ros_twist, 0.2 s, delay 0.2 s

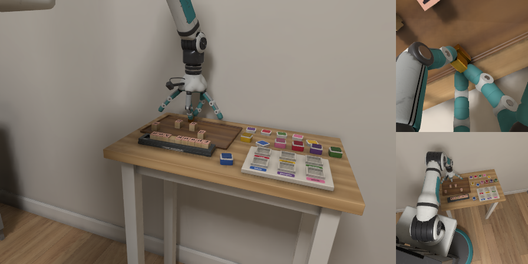R 681 147 35, 4 2 -100, 87 49 5, 12, tips 0 -24 148, 112 -36 129, 6 7 145, -6 7 145, -112 -36 129. Base. Camera 18 -550 328, 66 66 -36, 72 -69 4

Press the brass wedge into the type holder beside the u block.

twist: {linear: {x: 0.000, y: 0.002, z: 0.091}, angular: {x: 0.00, y: 0.00, z: 0.00}}
gripper: {position: 0.000}
thumb: {thumb_x: 0.000, thumb_y: 0.000, thumb_z: 0.000}
index: {index_x: 0.000, index_y: 0.000, index_z: 0.000}
middle: {middle_x: -0.003, middle_y: -0.006, middle_z: -0.001}
ring: {ring_x: -0.008, ring_y: 0.004, ring_z: 0.004}
little: {little_x: 0.000, little_y: 0.000, little_z: 0.000}
cmd_vel: {linear: {x: 0.000, y: 0.000}, angular: {z: 0.00}}
